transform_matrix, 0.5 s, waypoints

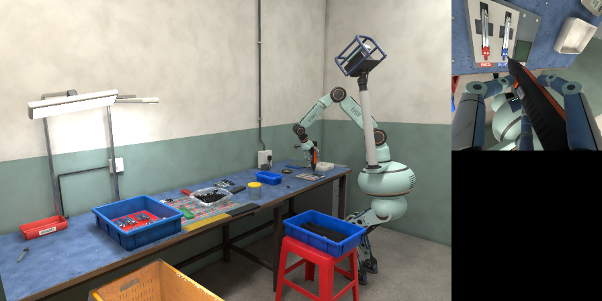R 341 139 167, -16 -51 -84, -24 -81 54, 43, tips 0 -31 146, 25 13 146, -25 14 146. Base. Camera -811 2046 622, 73 -66 -18, -67 -74 -3
matrix: 0.956 -0.245 -0.163 0.341 -0.294 -0.806 -0.514 0.139 -0.006 0.539 -0.842 0.167; gripper: 0.043; thumb: 0.000 -0.031 0.146; index: 0.025 0.013 0.146; middle: -0.025 0.014 0.146
base: 0.000 0.000 0.000

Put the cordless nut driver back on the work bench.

matrix: 0.955 -0.245 -0.169 0.341 -0.298 -0.805 -0.513 0.139 -0.010 0.540 -0.842 0.169; gripper: 0.028; thumb: 0.000 -0.029 0.146; index: 0.018 0.010 0.143; middle: -0.018 0.011 0.143
base: 0.001 0.000 0.000
